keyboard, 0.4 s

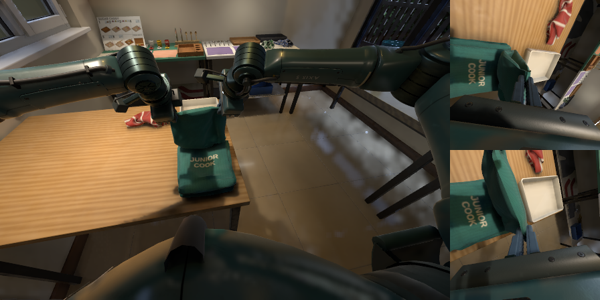R -13 280 453, -29 80 53, -9 -57 82, 8. L -158 279 421, -4 81 58, -16 -58 80, 6. Base. Head -10 46. Camera 1311, 0 72 69, 100 0 0

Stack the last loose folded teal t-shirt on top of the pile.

R> d7 f35 s40 x2 L> d7 f34 s39 x1
